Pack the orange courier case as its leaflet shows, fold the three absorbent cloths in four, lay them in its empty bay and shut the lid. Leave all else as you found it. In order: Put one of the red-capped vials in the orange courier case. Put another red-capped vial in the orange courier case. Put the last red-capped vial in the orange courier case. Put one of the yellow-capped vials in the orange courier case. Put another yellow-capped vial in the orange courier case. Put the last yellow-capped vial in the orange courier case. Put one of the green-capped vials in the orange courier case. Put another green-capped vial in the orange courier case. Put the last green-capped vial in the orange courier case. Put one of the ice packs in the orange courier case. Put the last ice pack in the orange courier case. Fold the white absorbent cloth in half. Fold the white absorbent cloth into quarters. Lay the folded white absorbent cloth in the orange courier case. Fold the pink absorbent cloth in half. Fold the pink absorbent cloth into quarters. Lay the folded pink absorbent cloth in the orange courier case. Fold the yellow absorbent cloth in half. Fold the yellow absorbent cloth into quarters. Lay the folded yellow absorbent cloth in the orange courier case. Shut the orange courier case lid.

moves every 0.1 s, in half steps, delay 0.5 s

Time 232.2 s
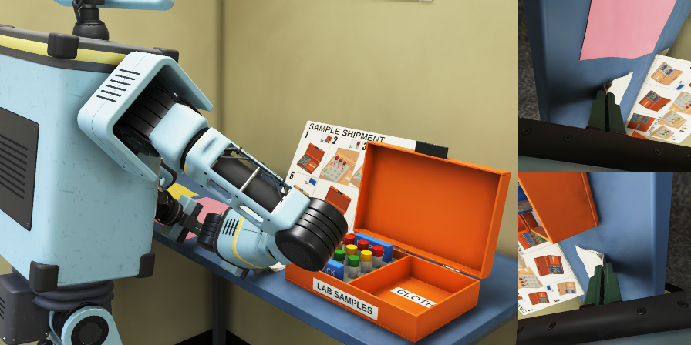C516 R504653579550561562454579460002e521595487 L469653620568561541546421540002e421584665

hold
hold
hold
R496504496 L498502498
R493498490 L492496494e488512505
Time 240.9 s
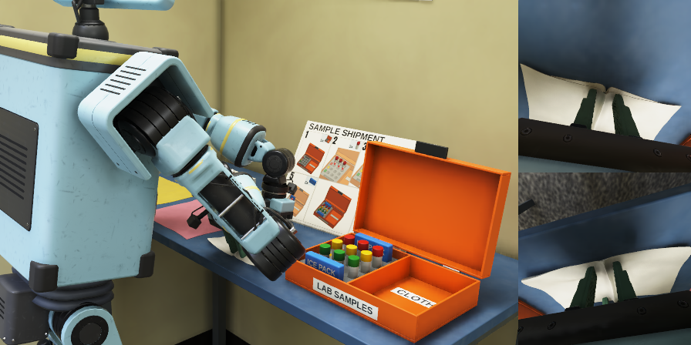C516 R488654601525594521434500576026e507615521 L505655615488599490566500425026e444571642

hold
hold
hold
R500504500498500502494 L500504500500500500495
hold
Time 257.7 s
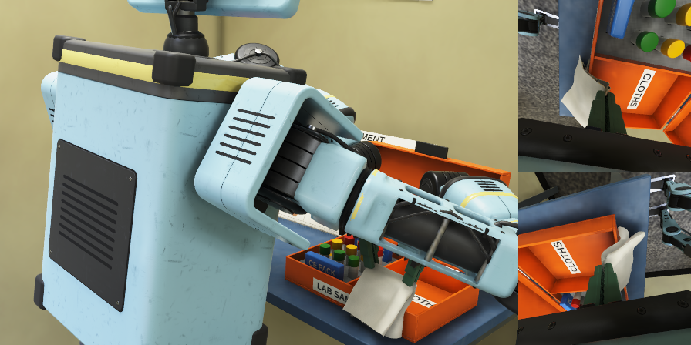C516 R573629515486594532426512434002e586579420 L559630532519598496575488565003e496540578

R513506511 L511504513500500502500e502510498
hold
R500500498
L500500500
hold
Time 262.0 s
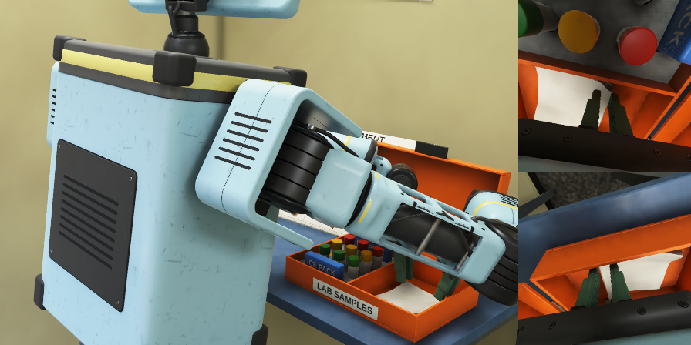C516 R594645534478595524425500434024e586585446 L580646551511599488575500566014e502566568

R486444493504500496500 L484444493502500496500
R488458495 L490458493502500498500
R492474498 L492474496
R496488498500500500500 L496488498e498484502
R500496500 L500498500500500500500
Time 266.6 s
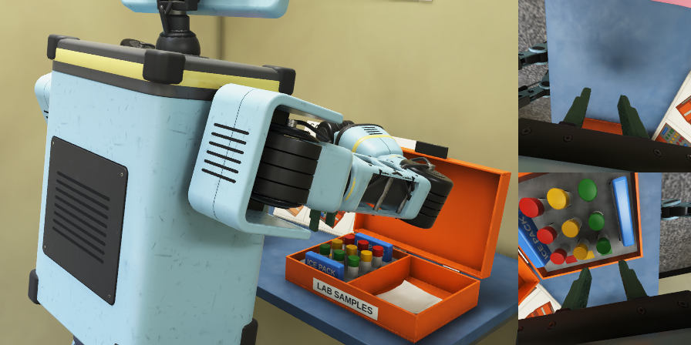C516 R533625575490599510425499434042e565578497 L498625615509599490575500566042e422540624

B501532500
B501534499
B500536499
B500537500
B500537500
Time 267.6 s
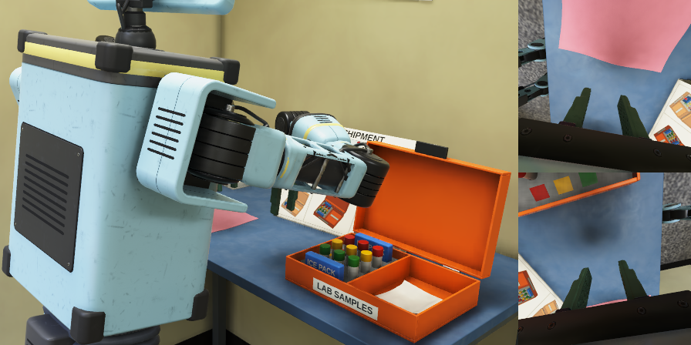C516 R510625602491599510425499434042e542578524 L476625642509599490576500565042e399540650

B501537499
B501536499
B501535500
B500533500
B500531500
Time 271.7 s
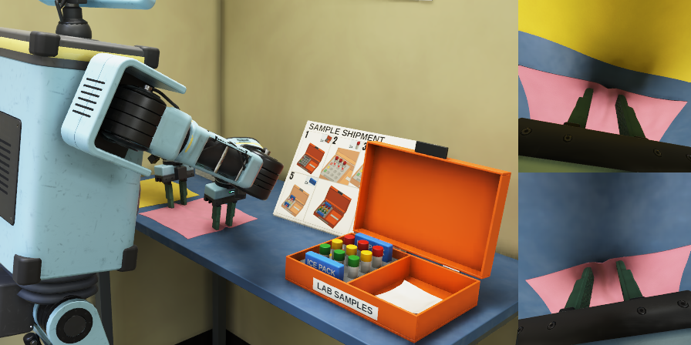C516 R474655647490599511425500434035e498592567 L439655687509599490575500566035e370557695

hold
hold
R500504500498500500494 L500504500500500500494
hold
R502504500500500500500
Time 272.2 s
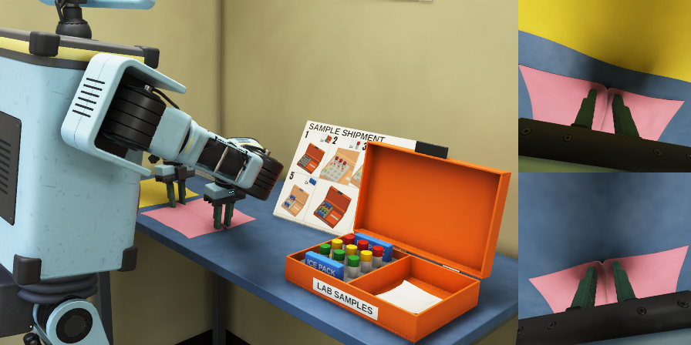C516 R474655647490599511425500434025e498592567 L439655687509599490575500566025e371557695

hold
hold
R500504498500500500494 L498504502498500500494
hold
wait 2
R500504500498500500495 L500504500500500500495
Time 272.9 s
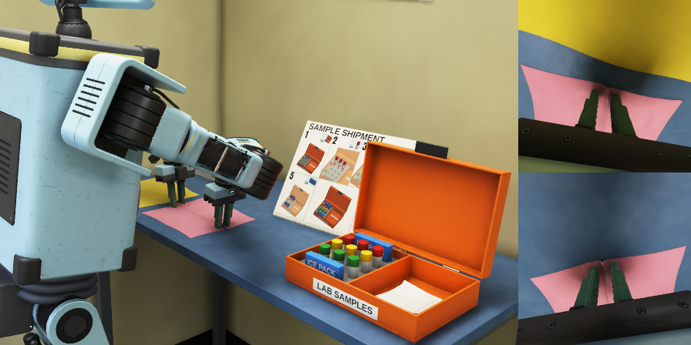C516 R474655647490599511425500434019e498592567 L439655687509599490575500566019e371557695

hold
R500504500500500500500
hold
R500504498500500500495 L498504500500500500495
hold
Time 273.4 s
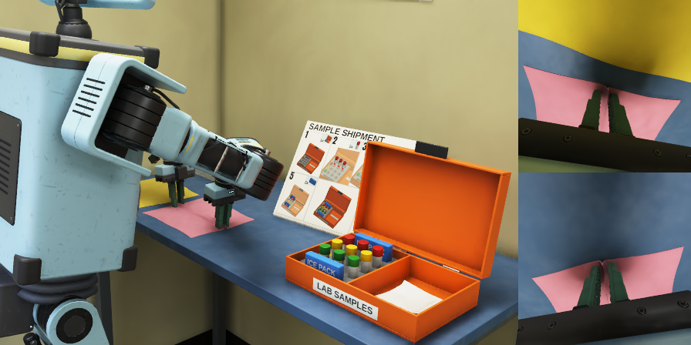C516 R474655647490599511425500434008e498592567 L439655687509599489575500566008e371557695

hold
hold
hold
hold
hold
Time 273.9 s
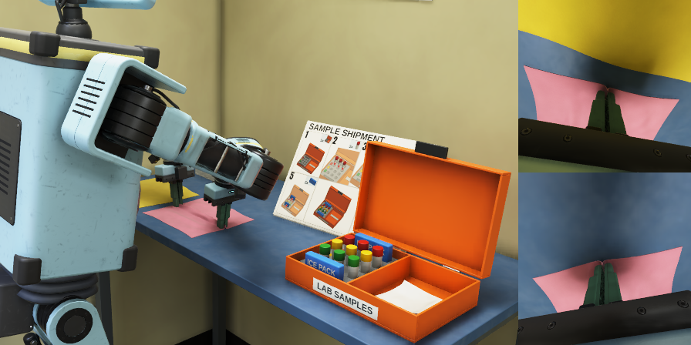C516 R474655647491599511425500434002e498592567 L439655687509599490575500566002e370557695

hold
R500494500 L498492500
R500482500 L498480500
R502472500 L502472500
R500470498 L502470498
R500470498 L500470500
R500468500 L500468500
R498458502e510476505 L500460500e492476500
R500448500e512470507 L500450500e490470499
R500444500 L500444498
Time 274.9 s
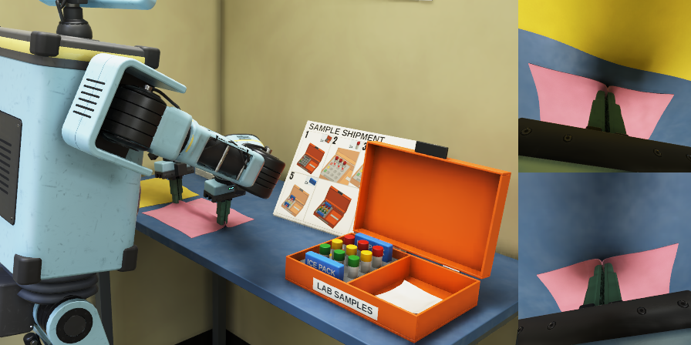C516 R474651647491599511425500434002e499590567 L439651687509599490575500566002e369554696

R500446498 L500444498
R500444498 L500444500
R504444498 L504444498
R519452491 L517450491
R535462480 L533460480e528476496
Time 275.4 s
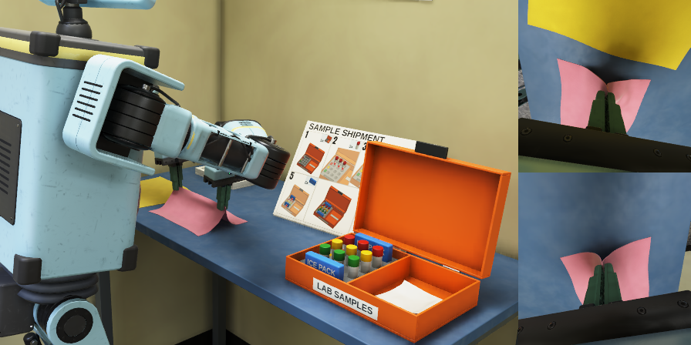C516 R474639647491599511425500434002e502583567 L439639687509599490575500566002e365548696

R552478471 L552476471e550482495
R562492466 L562492466e564492494
R566500462 L566500464e569500490
R566496464 L568496466e567500486
R564496464 L566496466e567500482
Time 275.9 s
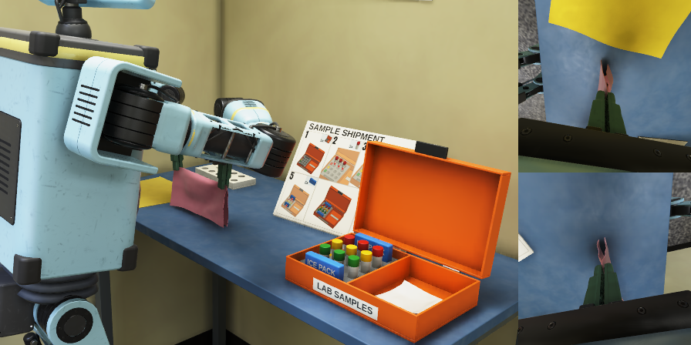C516 R477624646491599511425500434002e506577565 L442624686509599490575500566002e366542695

R564504464 L564502464e567504482
R566500464 L566498464e565502478
R566498464 L566498464e566504476
R564494464500500498500 L566496464e564506472
R562500464 L564502464e562510470
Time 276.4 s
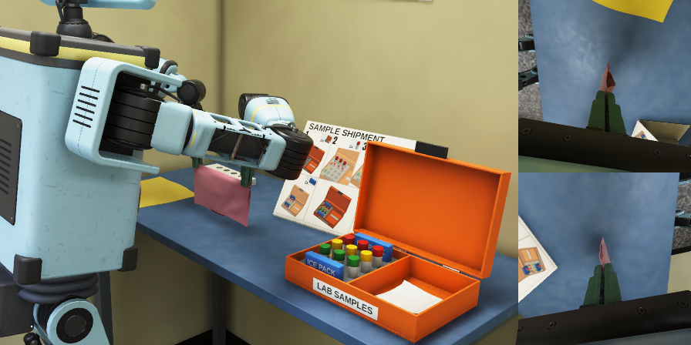C516 R494621636490599511425500434002e514576553 L459622676509599490575500566002e384541692

R562496466 L564496466e558506465
R558500467 L558500467e554510467
R546500475 L546500475e542508472
R529502484 L529502484
R514498493 L514496495
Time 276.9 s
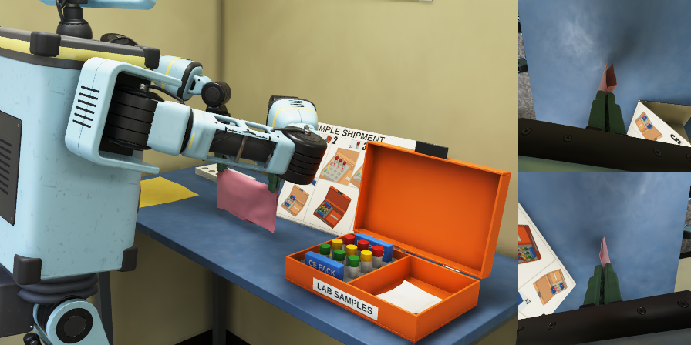C516 R512621626491599511425500434002e520575542 L477622666508599489575501566002e402542684

L504500498
hold
hold
hold
hold
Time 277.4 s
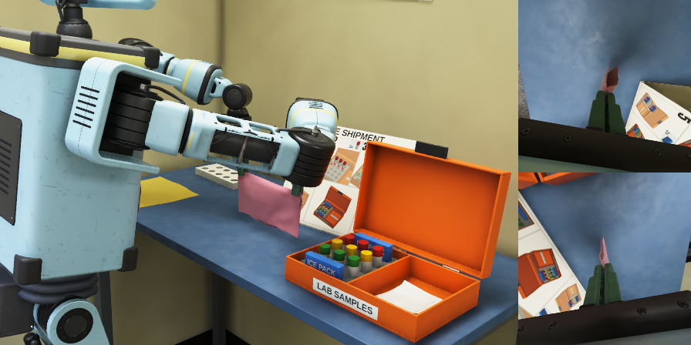C516 R524621619491599511425500434002e521573536 L490621659509599490575500566002e412544678

hold
hold
hold
hold
hold
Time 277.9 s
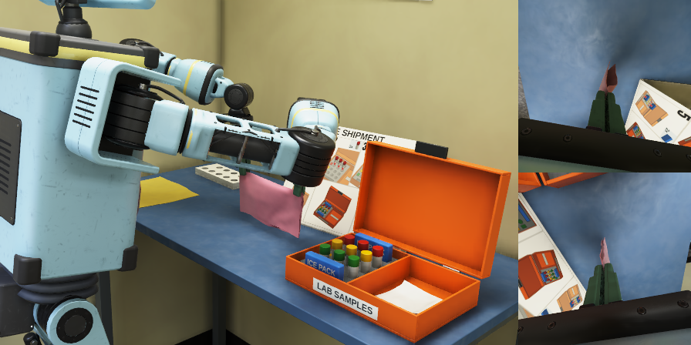C516 R524621619491599511425500434002e521573536 L490621659509599489575500566002e412544678

hold
hold
hold
R498514498502500498500 L498516498502498496500
R496528496506500494500 L494530496506498492500
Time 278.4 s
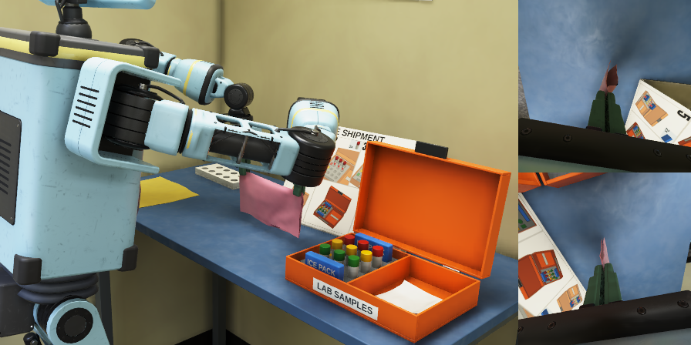C516 R524621619491599511425500434002e521573536 L490621659509599489575500566002e412544678

R490534491509502488500 L488536491511500491500
R485530487511500487500 L485530487513500489500
R479526481511500487500 L479524481511500487500
R473522476511500487500 L475518479511500487500e488480507
R473514476513500487500 L475514479513500487500
R475510477513500487500 L475510479513500487500
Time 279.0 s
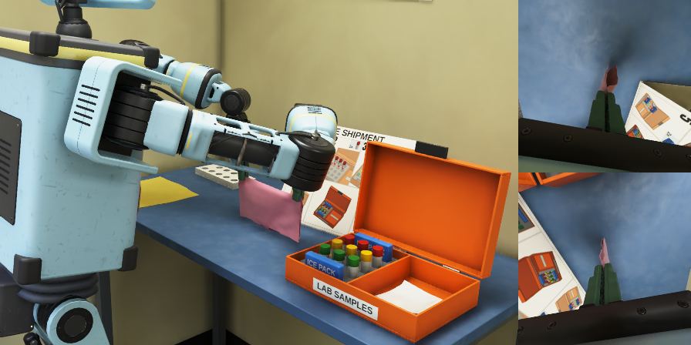C516 R523626618496599515425506435002e521576533 L489626658514599494575494566002e411545679

R473508476511500489500 L473506476513500487500
R471508476511500489500e500502464 L473506476513500487500
R473508476511500487500 L473508476511500487500
R473508476511500487500 L473508476511500487500
R473510476511500487500 L473510478513500487500
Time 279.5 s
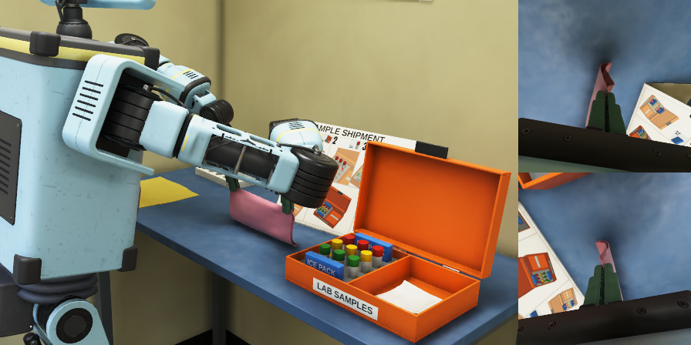C516 R516631612509596526427524436002e522581521 L482631652526596505573477564002e407541681

R475512479513500487500 L475512479513500487500
R477514481513500487500 L477514479513500487500
R479516481511500487500 L479516481513500487500
R481516481511500485500 L481518483513500487500
R481518483513500485500 L481520483513500487500
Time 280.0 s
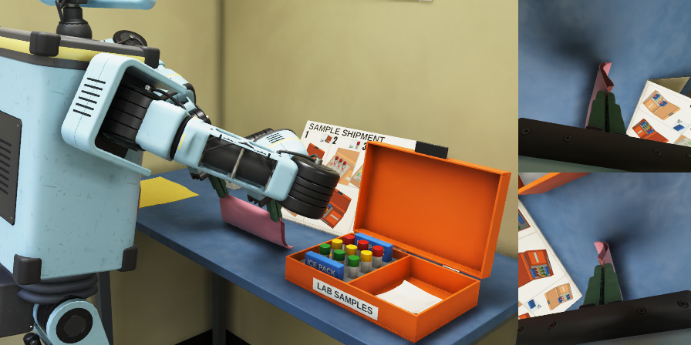C516 R509633605520591536431539440002e521583512 L474633645539591515569461561002e406540681

R481520485513500487500 L483520485513500487500
R483522485511500487500 L485520485511500487500
R487522487511500487500 L485522487511500487500e508546494
R487524487513500487500 L485524487513500487500e500562496
R485526487513500487500 L485526487513500487500e492574496
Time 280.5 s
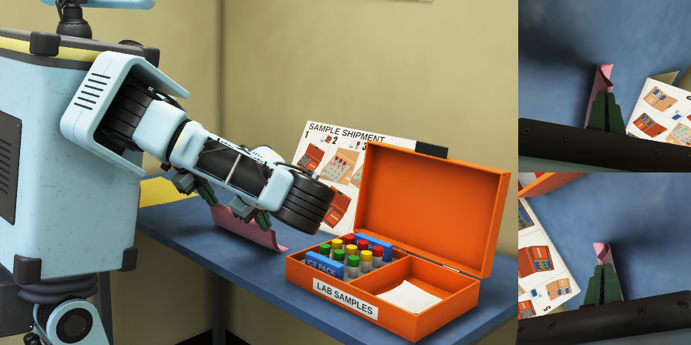C516 R502638600533582547438557446002e518588505 L468638640551582526562444555002e408548681

R485528487511500487500 L485528487513500487500e488576493
R485534485511500487500 L485534487513500487500e486580491
R483536485511498487500 L485534487513500487500e485578489
R485530487511498489500 L487530487511500489500e481570489
R490522491509500490500 L489524489509500490500e479556491
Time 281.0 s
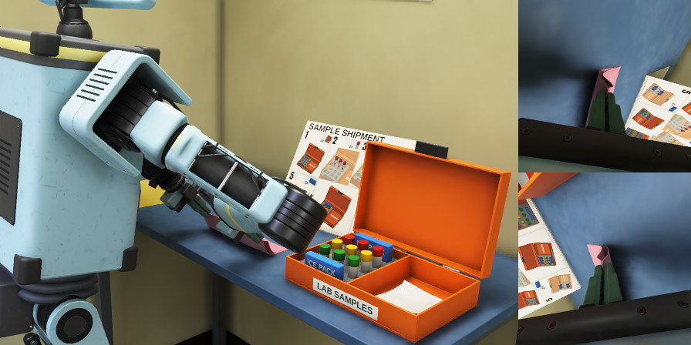C516 R498644596542572555445568452002e513594499 L464644636560573534555432548002e409563680

R494514496 L492514496e486532495
hold
hold
hold
hold
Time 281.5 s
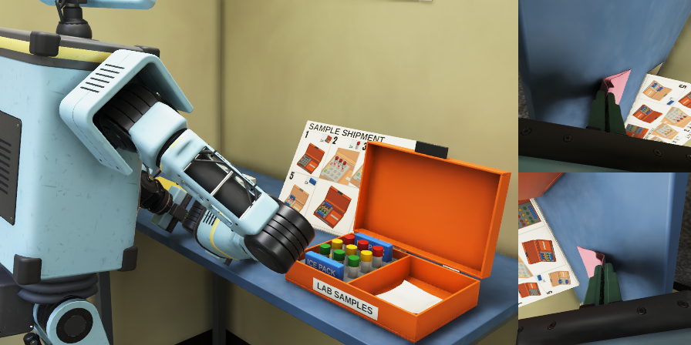C516 R495652593549562562453578459002e507600495 L460652633567562541547422541002e405583677

R500500500500500500510 L500500500500500500510
hold
hold
hold
R498504498
R492496492 L492494496
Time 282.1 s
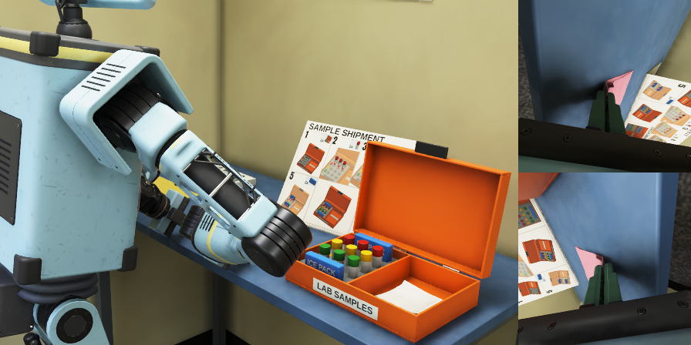C516 R494653593549561562453579459002e507601495 L460653633568561541546421541002e404584677

R487488485500500500519 L484484491500500500518
R489474485 L486472491
R494466492500500500521 L494464496500500500526
R500454504500502502500 L510454507
R501450514500504504500 L525450516500502504500e503452516
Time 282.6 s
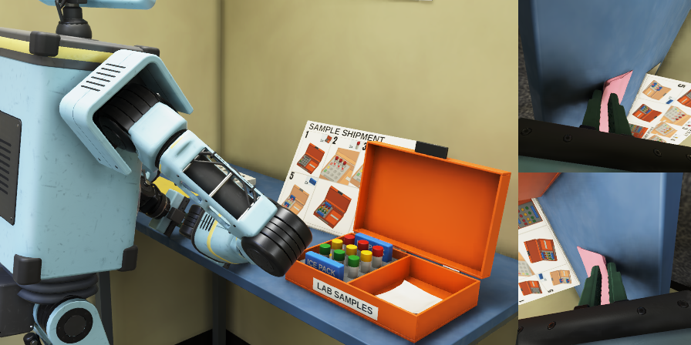C516 R494652592550561562454579459012e507601495 L459652632568561541546421541012e404584677

R499464516503508512500 L525466516499510514500e503444518
R497484510507514520500 L521486509497518522500e499446518
R496494506509518525500 L520496505497522524500e499448516
R494494508510520527500 L522494507499522524500
R492496508508518527500 L523496509498522526500
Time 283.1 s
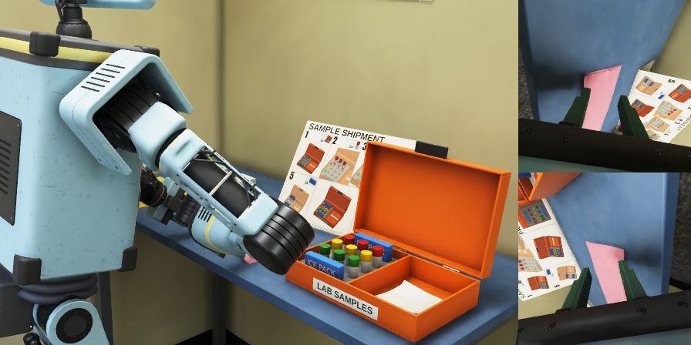C516 R492642592550561561452578460042e509599495 L460642633567562541548422540042e404577679

R492496508509518525500 L523498509496522526500
R491496510509518525500e499506510 L525498510496522526500
R489498511509518525500e499506512 L526498508496522526500
R489498513509518525500 L526498506496522526500
R489500513508518527500 L526498506496520526500
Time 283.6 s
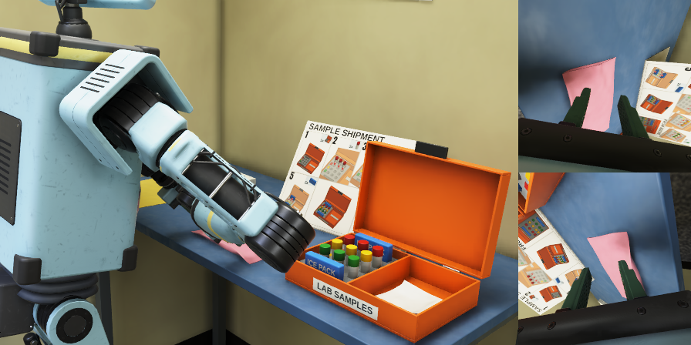C516 R491639594545568559430567476042e508600497 L466639635558577527571436530042e404563683

R489500515508518527500 L528500504496520526500
R487500519509518525500 L528502500498522526500
R487504521509518525500 L528504498498524526500
R487504521509520525500 L526504496497524524500
R489504517503524520500 L522502493495526518500e523494479
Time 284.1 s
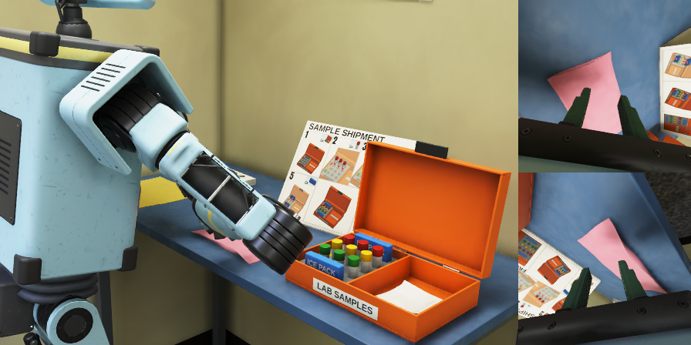C516 R488638597538573557413549495042e507602500 L473639637542589514589456514042e408550681

R491504514497526518500 L518504493495530514500
R491504514495526516500 L516504493495532512500
R491506514495528514500 L515506491495530514500
R493506514495528514500 L517504491497530514500
R491506514495528516500 L517506491497532512500
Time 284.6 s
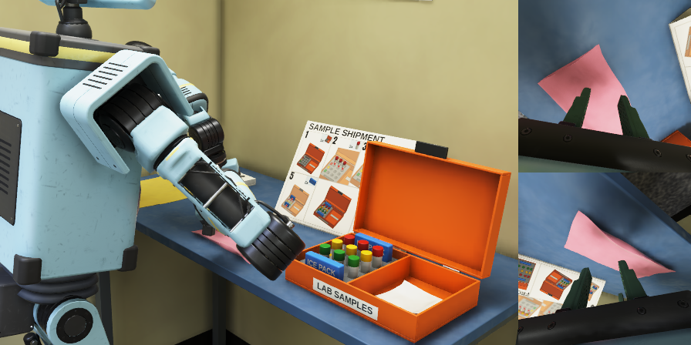C516 R485639602532577555405528515042e504608505 L481640636524597505597476494042e416546675

R491506514495528516500e483518543 L519506491495532512500
R491506516495528516500e481516543 L519508491495530512500
R489508515493528516500e477516543 L519506489497530512500
R489506515495528514500 L519504489497532512500
R489508517495528514500 L519508487495532514500
